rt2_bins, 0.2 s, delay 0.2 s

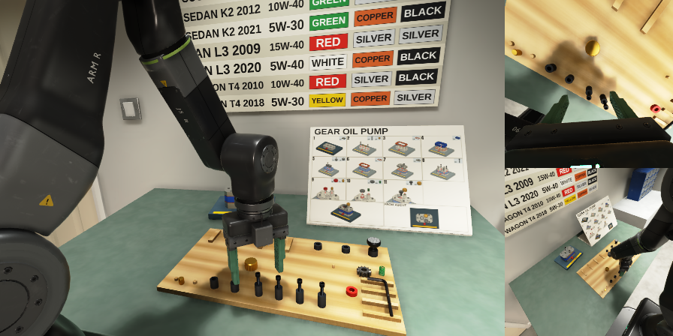R 367 -185 68, 1 1 -100, 55 -83 0, 78. Base. Camera -94 -308 410, 93 25 -28, 24 -97 -5

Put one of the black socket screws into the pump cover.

0 128 129 128 128 128 128 160 128 128 128
